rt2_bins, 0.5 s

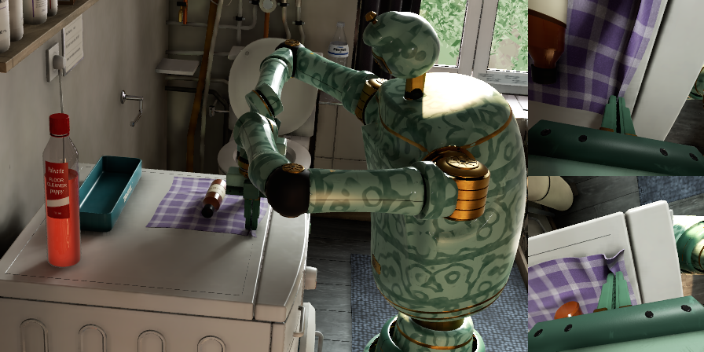R 383 -241 16, -1 1 -100, -96 28 1, 2. L 434 -51 15, -1 0 -100, -96 28 1, 2. Base. Camera 753 1631 853, -18 -90 -39, -98 17 6

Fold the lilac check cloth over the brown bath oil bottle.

0 166 117 167 128 126 126 247 168 115 166 128 128 128 247 128 128 128
